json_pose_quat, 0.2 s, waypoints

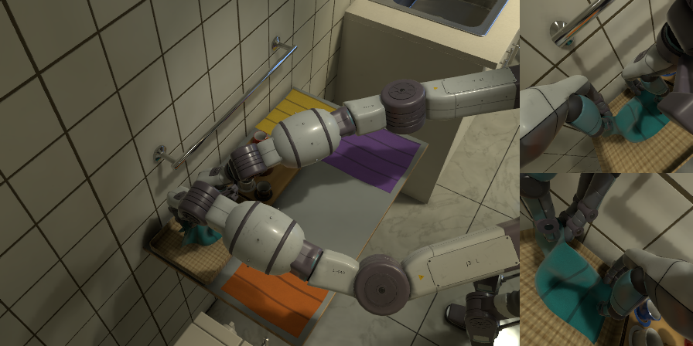R 982 210 31, 0 0 -100, 100 -7 0, 42, tips 21 27 153, 30 89 155, 6 89 154. L 991 345 112, 0 0 -100, -90 43 0, 0, tips 22 -48 152, 29 -68 155, 6 -65 153. Base. Camera 507 987 1278, 24 -58 -78, -94 -35 -2
{"right": {"position": [0.982, 0.210, 0.031], "rotation": [0.001, 0.730, 0.684, -0.001], "gripper": 0.042, "thumb": [0.021, 0.027, 0.153], "index": [0.030, 0.089, 0.155], "middle": [0.006, 0.089, 0.154]}, "left": {"position": [0.991, 0.345, 0.112], "rotation": [0.001, -0.532, 0.847, 0.001], "gripper": 0.000, "thumb": [0.022, -0.048, 0.152], "index": [0.029, -0.068, 0.155], "middle": [0.006, -0.065, 0.153]}, "base": [0.000, 0.000, 0.000]}

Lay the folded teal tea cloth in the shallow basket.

{"right": {"position": [0.982, 0.210, 0.026], "thumb": [0.021, 0.026, 0.153], "index": [0.030, 0.089, 0.154]}, "left": {"thumb": [0.023, -0.060, 0.148], "index": [0.029, -0.058, 0.151], "middle": [0.006, -0.064, 0.153]}}
